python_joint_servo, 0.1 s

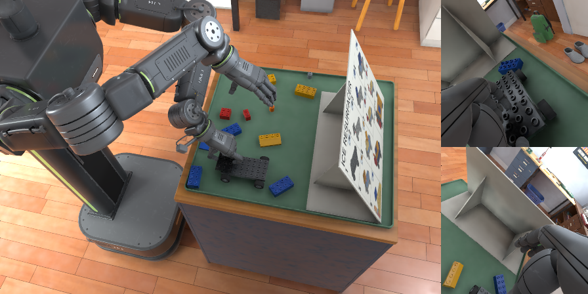R joints 118 10 -110 89 -99 69 -98, 563 38 273, 0 0 -100, 100 0 0, 81, tips 13 -10 103, 18 89 104, 3 90 105, -11 90 102, -24 88 86. L joints 73 17 -97 102 34 -79 95, 496 -39 45, 0 -6 -100, -100 2 0, 27, tips 13 -13 91, 13 -67 91, 5 -38 53, -9 -36 47, -18 -35 43. Torso joints 683. Base. Camera 691 -512 958, -21 48 -85, 97 24 -10
right.servo_j([2.062, 0.180, -1.915, 1.561, -1.732, 1.202, -1.705])
right.gripper.move(0.081)
right.move_thumb(0.013, -0.010, 0.103)
right.move_index(0.018, 0.089, 0.104)
right.move_middle(0.003, 0.090, 0.105)
right.move_ring(-0.011, 0.090, 0.102)
right.move_little(-0.024, 0.088, 0.086)
left.servo_j([1.275, 0.296, -1.697, 1.787, 0.585, -1.376, 1.649])
left.gripper.move(0.027)
left.move_thumb(0.013, -0.013, 0.091)
left.move_index(0.013, -0.067, 0.091)
left.move_middle(0.005, -0.038, 0.053)
left.move_ring(-0.009, -0.036, 0.047)
left.move_little(-0.018, -0.035, 0.043)
torso.move(0.683)
base.move(0.000, 0.000, 0.000)

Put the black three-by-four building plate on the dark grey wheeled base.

left.servo_j([1.299, 0.289, -1.731, 1.783, 0.598, -1.354, 1.678])
left.gripper.move(0.012)
left.move_thumb(0.013, -0.017, 0.090)
left.move_index(0.014, -0.061, 0.090)
left.move_middle(0.005, -0.037, 0.053)
left.move_little(-0.018, -0.034, 0.043)
